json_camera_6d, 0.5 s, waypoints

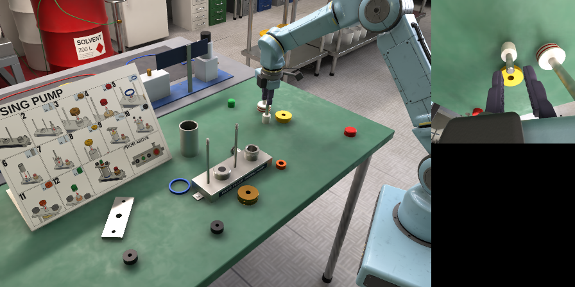R 177 -143 1203, 0 81 59, -35 -56 75, 26. Base. Camera 693, 0 -80 -59
{"arm": {"position": [0.177, -0.143, 1.203], "rotation": [-0.937, 0.206, -0.283, -0.350, -0.556, 0.754], "gripper": 0.026}, "base": [0.000, 0.000, 0.000]}

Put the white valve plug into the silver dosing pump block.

{"arm": {"position": [0.179, -0.116, 1.227], "rotation": [-0.938, 0.204, -0.281, -0.347, -0.556, 0.755], "gripper": 0.018}, "base": [0.000, 0.000, 0.000]}
